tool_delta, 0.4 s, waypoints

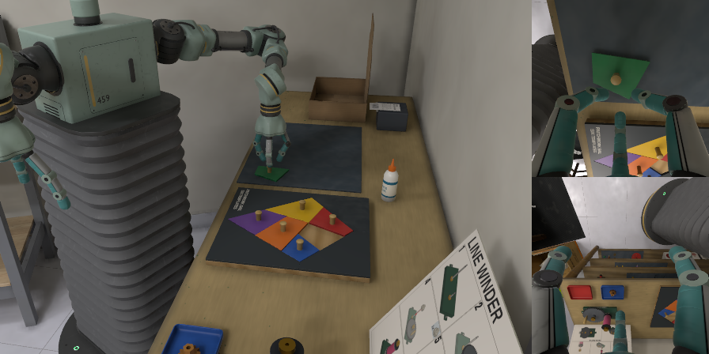R -430 425 704, 0 100 0, 64 0 77, 142, tips 0 -82 147, 71 41 147, -71 41 147. L 10 652 1302, 0 100 0, 92 0 39, 38, tips 0 27 147, 24 -14 147, -23 -14 146. Base. Camera 722, 0 48 88, 100 1 0

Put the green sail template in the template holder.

R499500500 L525506510500500500501t500500500i500500500m500501500 B500500500
